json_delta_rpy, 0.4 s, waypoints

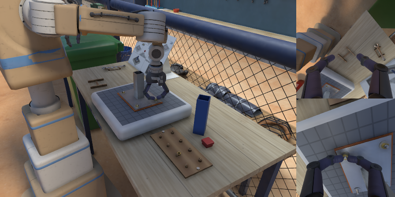R 427 -267 80, 0 0 -100, -89 46 0, 7, tips 0 -13 130, 0 11 131. L 293 311 251, 0 -1 -100, 84 55 0, 57, tips 0 37 146, 0 -36 146. Base. Camera -156 -947 599, 54 68 -50, 78 -62 -1

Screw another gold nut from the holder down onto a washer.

{"right": {"position": {"x": 0.0, "y": -1.0, "z": -0.4}, "rotation": {"roll": -0.1, "pitch": 0.0, "yaw": -16.0}, "grip": 0.00, "thumb": {"thumb_x": 0.0, "thumb_y": 4.8, "thumb_z": -3.1}, "index": {"index_x": 0.0, "index_y": -8.2, "index_z": -4.3}}, "left": {"position": {"x": 0.1, "y": 0.1, "z": -0.1}, "thumb": {"thumb_x": 0.0, "thumb_y": 0.2, "thumb_z": 0.0}, "index": {"index_x": 0.0, "index_y": -0.3, "index_z": 0.0}}, "base": {"forward": 0.0, "left": 0.1, "turn_left": 0.0}}
